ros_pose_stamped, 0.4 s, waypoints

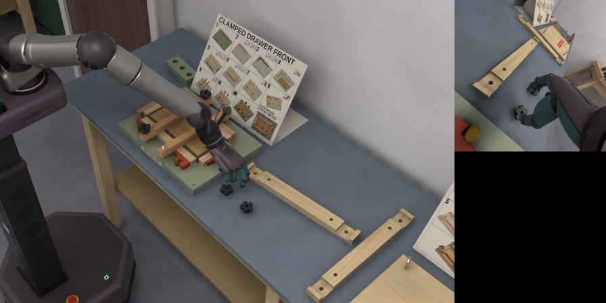R 395 -574 71, 0 1 -100, 20 -98 -1, 52, tips 15 13 124, 24 80 125, 7 80 126, -10 40 66, -21 40 59. Base. Camera -448 -1492 1440, 47 53 -71, 74 -67 0
pose: {position: {x: 0.3949, y: -0.5741, z: 0.0713}, orientation: {x: -0.995, y: -0.100, z: 0.000, w: 0.004}}
gripper: {position: 0.0524}
thumb: {thumb_x: 0.0151, thumb_y: 0.0130, thumb_z: 0.1241}
index: {index_x: 0.0240, index_y: 0.0804, index_z: 0.1255}
middle: {middle_x: 0.0065, middle_y: 0.0805, middle_z: 0.1255}
ring: {ring_x: -0.0101, ring_y: 0.0399, ring_z: 0.0661}
little: {little_x: -0.0212, little_y: 0.0395, little_z: 0.0594}
base: {forward: 0.0000, left: 0.0000, turn_left: 0.000}

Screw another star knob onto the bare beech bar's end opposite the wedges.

pose: {position: {x: 0.3777, y: -0.6573, z: 0.0607}, orientation: {x: -0.998, y: -0.058, z: 0.001, w: -0.001}}
gripper: {position: 0.0523}
thumb: {thumb_x: 0.0152, thumb_y: 0.0124, thumb_z: 0.1241}
index: {index_x: 0.0238, index_y: 0.0811, index_z: 0.1254}
middle: {middle_x: 0.0067, middle_y: 0.0811, middle_z: 0.1255}
ring: {ring_x: -0.0102, ring_y: 0.0398, ring_z: 0.0660}
little: {little_x: -0.0209, little_y: 0.0395, little_z: 0.0595}
base: {forward: -0.0001, left: 0.0000, turn_left: 0.000}
